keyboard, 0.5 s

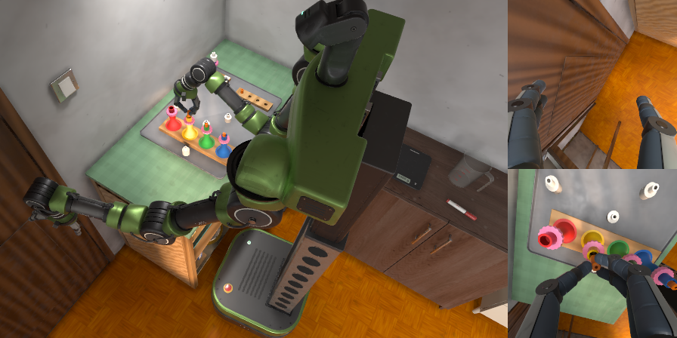R -164 1142 1000, 1 100 1, 100 -1 -6, 4, tips 0 -9 145, 12 12 146, -12 13 146. L -551 1180 498, -47 88 9, 86 48 -17, 126, tips 0 75 145, 12 -74 147, -12 -74 147. Base. Camera 1325, 8 84 54, 100 -9 0

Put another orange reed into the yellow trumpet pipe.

R> a2 f10 w2 x4
